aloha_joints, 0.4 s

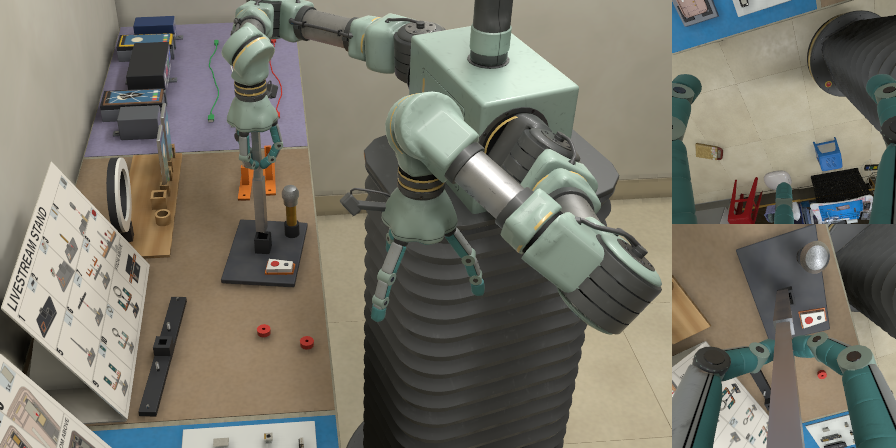R joints 86 60 -77 132 -128 122 101, 366 -264 1029, 1 0 -100, -33 94 -1, 5, tips 0 -12 145, 14 6 145, -3 2 141. L joints 120 72 -81 127 -119 149 -89, 303 349 1189, 0 0 -100, 0 -100 0, 142, tips 0 82 147, 71 -41 147, -71 -41 147. Torso joints 405. Base. Camera 715 1197 1959, -27 -76 -59, -94 34 -1
[2.095, 1.264, -1.420, 2.209, -2.086, 2.600, -1.561, 1.00, 0.000, 0.082, 0.147, 0.071, -0.041, 0.147, -0.071, -0.041, 0.147, 1.506, 1.040, -1.341, 2.307, -2.227, 2.133, 1.766, 0.04, 0.000, -0.012, 0.145, 0.014, 0.006, 0.145, -0.003, 0.002, 0.141, 0.405, 0.000, 0.000, 0.000]

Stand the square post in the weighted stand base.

[2.095, 1.265, -1.419, 2.210, -2.085, 2.600, -1.560, 1.00, 0.000, 0.082, 0.147, 0.071, -0.041, 0.147, -0.071, -0.041, 0.147, 1.495, 0.998, -1.316, 2.302, -2.240, 2.156, 1.894, 0.11, 0.003, 0.014, 0.127, -0.019, -0.018, 0.112, 0.002, -0.006, 0.136, 0.405, 0.000, 0.000, 0.000]
